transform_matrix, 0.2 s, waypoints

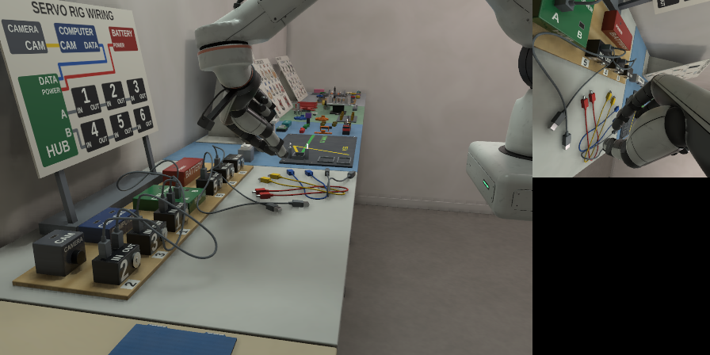R 591 35 135, -57 -47 -67, 71 -70 -11, 2, tips 30 46 178, 30 86 178, 8 53 98, -14 52 85, -30 52 79. Base. Camera 393 976 344, 22 -94 -28, -97 -23 1
matrix: 0.412 0.707 -0.574 0.591 0.538 -0.698 -0.473 0.035 -0.735 -0.114 -0.668 0.135; gripper: 0.002; thumb: 0.030 0.046 0.178; index: 0.030 0.086 0.178; middle: 0.008 0.053 0.098; ring: -0.014 0.052 0.085; little: -0.030 0.052 0.079
base: 0.000 0.000 0.000

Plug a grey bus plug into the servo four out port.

matrix: 0.482 0.603 -0.635 0.583 0.435 -0.794 -0.424 0.036 -0.760 -0.072 -0.645 0.127; index: 0.030 0.085 0.177; ring: -0.014 0.051 0.086; little: -0.029 0.052 0.079
